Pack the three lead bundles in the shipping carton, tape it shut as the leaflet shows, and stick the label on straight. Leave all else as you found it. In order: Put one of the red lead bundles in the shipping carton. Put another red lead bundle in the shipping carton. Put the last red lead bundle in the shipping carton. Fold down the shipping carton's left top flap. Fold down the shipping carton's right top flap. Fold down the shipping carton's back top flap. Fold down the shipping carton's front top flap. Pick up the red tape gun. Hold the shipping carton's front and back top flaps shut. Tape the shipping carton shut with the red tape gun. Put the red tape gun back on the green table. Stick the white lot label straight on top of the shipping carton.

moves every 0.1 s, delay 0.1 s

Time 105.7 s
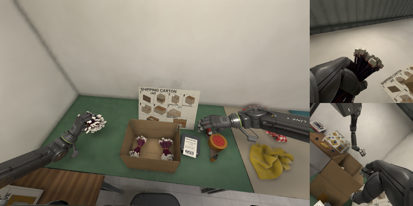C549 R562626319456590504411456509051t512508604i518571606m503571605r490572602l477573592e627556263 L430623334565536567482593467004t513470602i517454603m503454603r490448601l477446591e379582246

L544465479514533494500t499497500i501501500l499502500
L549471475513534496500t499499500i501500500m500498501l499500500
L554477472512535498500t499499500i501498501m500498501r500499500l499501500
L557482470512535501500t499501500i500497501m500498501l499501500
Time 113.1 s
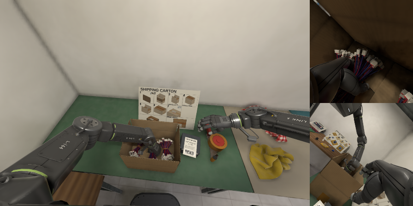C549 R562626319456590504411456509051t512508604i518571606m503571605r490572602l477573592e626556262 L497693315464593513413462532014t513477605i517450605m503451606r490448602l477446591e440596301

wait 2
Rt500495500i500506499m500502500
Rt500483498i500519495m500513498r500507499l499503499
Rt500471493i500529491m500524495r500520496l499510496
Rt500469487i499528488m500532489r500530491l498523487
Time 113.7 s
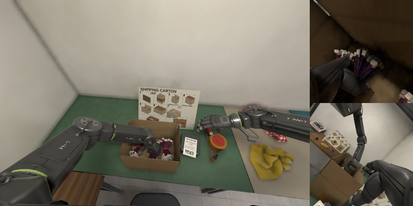C549 R562626319456590504411456509071t512497604i518584603m503579604r490575602l477575592e626556262 L497693315464593513413462532014t513477605i517450605m503451606r490448602l477446591e440596301

Rt500478487i500521488m500527487r500527489l498527481
Rt500488490r500518491l498520484
Rr500511493
Rl499504495
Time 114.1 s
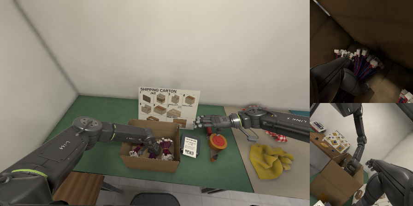C549 R562626319456590504411456509080t512470590i518610590m503610591r489608590l474603572e626556262 L497693316464593513413462532014t513477605i517450605m503451606r490448602l477446591e440596301

R497501499501500499500l500502497
R486505499501500493500 Lt499500500
R472509499502500487500e496499510 Lt500501500i500499500m500499500l500499500
R458513499503501483500e491497522 Lt500502500i500498500m500498500r500498500l500498500
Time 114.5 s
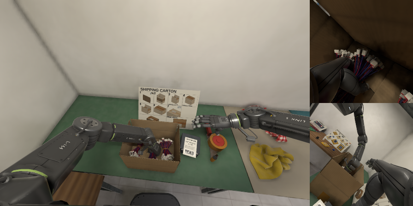C549 R559628319461592504408461509080t512469589i518610589m503610591r489611588l474605569e626556264 L497693316464593513413462532014t513477605i517450605m503451606r490448602l477445591e440596301

R449516501504501483500e485498532 Lt500502500i500497500m500497500r500497500l500497500
R445520502e480505538 Lt500503500i500497500m500497500r500496500l500497500
R446523504501500497500 L499499499t500505500i500493500m500493500r500494500l500495500
R451526505499500506500 L500492499t500510500i500488500m500487500r500490500l499491500
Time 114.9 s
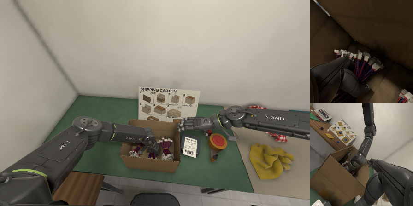C549 R543634320475597507404475509080t512469589i518610589m503610591r489611588l474605569e621557275 L497693316464593513413462532023t513481605i517445605m503447605r490444602l477441591e440596301

R458526505498500513500 L500483499t500515500i500481500m500487500r500487500l500483500
R466525506498500516500 L500472500t500511500i500486500m500487500r500489500l501490500
R473522506499500517500 L500464500t500504500i500493500r500492500l501496500
R482516504 L500455501l500500499
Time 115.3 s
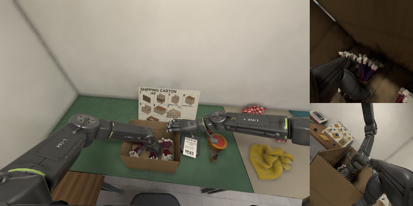C549 R531642322462592504408462509080t512469589i518610589m503610591r489611588l474605569e615570280 L497686316465593513413462531052t513494605i517428605m503431606r490430602l477428592e437592303

R490509502500501508500 L500448501499500498500i500501500l499499500
L499441503497500493500e472467510
R499502499 L499436504494500487500
L498433506491500478500
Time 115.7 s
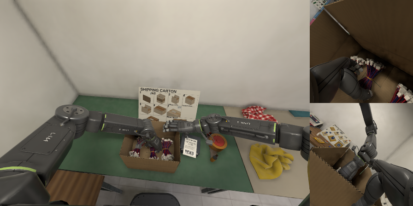C549 R529643323456590504411456510080t512469589i518610589m503610591r489611588l474605569e613575279 L497668316470595511411468532051t513493605i517429605m503430606r490428602l476427592e428582306

L496432507489500471500
L492432508488499466500
L486433509487498465500
L473441509487496469500
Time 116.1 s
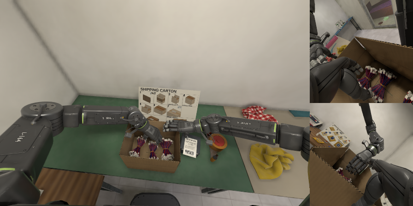C549 R529643323456590504411456510080t512469589i518610589m503610591r489611588l474605569e614575279 L497647318502600499406502534051t513493605i517429605m503429606r490428602l476427592e412578300

L459450509487494475500
L445463508489492483500
L437474507490490489500
L432482505491489493500
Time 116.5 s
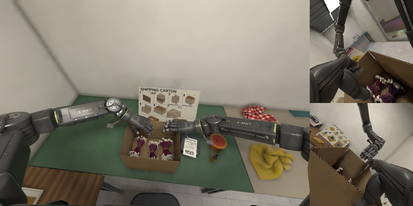C549 R529643323456590504411456510080t512469589i518610589m503610591r489611588l474605569e614575279 L486633320524597489407526527051t513493605i517429605m503429606r490428602l476427592e400577292

L430485504493487495500
L429489503495485496500
L429494502497482495500
L434509499501479493500
